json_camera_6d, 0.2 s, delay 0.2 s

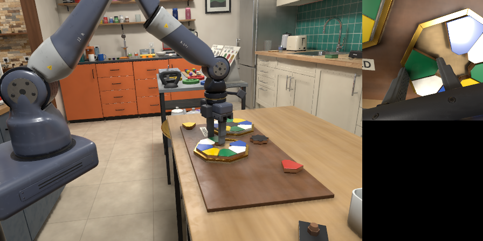R 113 55 829, 5 95 31, 48 25 -84, 48. Base. Camera 348, -5 -95 -30
{"arm": {"position": [0.113, 0.055, 0.829], "rotation": [0.877, -0.190, 0.441, 0.478, 0.246, -0.843], "gripper": 0.048}, "base": [0.000, 0.000, 0.000]}

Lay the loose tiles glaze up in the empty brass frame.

{"arm": {"position": [0.113, 0.056, 0.829], "rotation": [0.877, -0.190, 0.441, 0.478, 0.247, -0.843], "gripper": 0.063}, "base": [0.000, 0.000, 0.000]}
